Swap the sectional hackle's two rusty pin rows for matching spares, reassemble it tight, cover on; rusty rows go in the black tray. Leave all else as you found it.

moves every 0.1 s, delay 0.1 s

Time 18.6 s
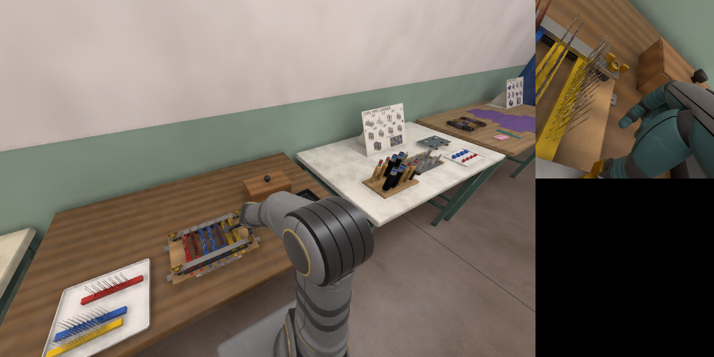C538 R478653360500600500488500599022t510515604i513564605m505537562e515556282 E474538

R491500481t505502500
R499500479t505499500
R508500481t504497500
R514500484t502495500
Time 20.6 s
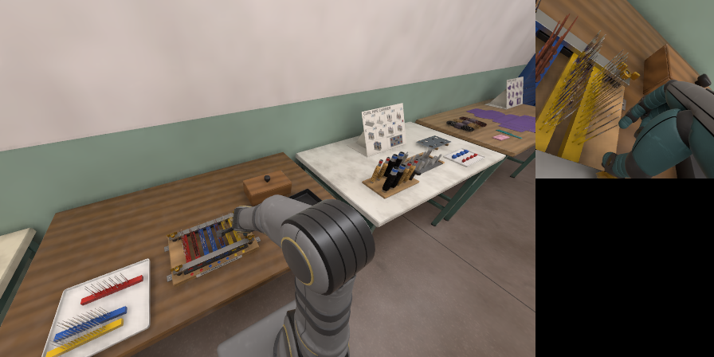C538 R476652354500600501488499599016t512521604i513564605m505537562e515555277 E474538

R519500490t502494501
R521500496499500500500t500493501
R520500505t498493500
R518500512t497494500
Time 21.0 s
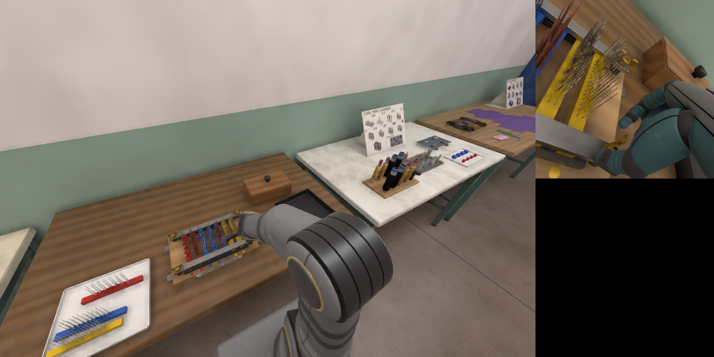C538 R481652351500600500488500599021t518517605i513564605m505537562e516554273 E474538

R512500518t495496500
R505500522t494499500
R496500521t494502500
R490500519
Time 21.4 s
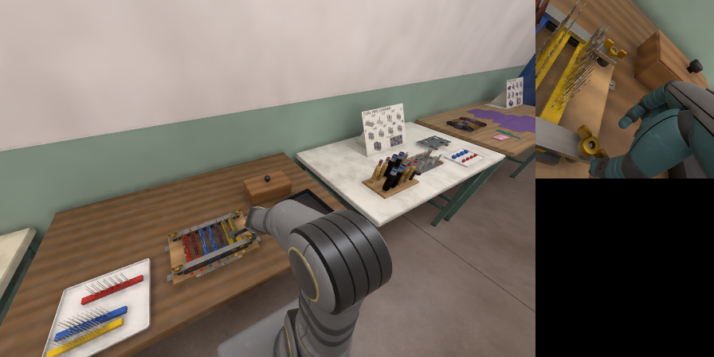C538 R485652357500600500488500599028t514509605i513564605m505537562e516555278 E474538

R484499511t497506499
R482499504t499507499
R486499499t501508499
Rt504507500
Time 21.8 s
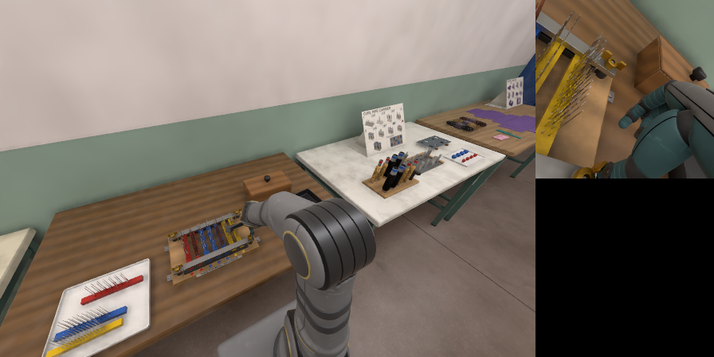C538 R480652360500600500488500599025t507512604i513564605m505537562e515556281 E474538

hold
Rt506504501
Rt507502501
Rt507501501
